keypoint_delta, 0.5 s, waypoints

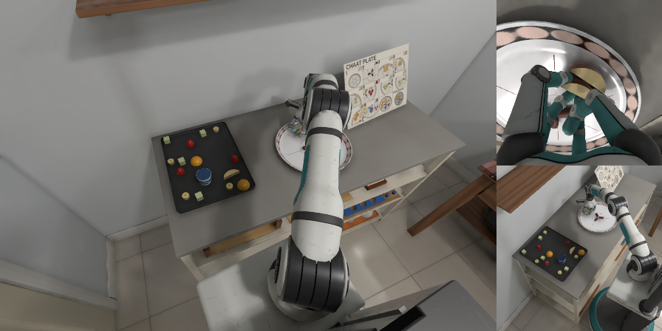R 258 773 805, 0 100 0, 100 0 8, 37, tips 0 -31 145, -20 7 93, 20 27 147, -8 12 147, -14 -4 146. Base. Camera 1640, 0 79 61, 100 0 0

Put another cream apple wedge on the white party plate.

R499506500492500498512500502t500495500i500500500m504506500r496505500l494498500 B500500500
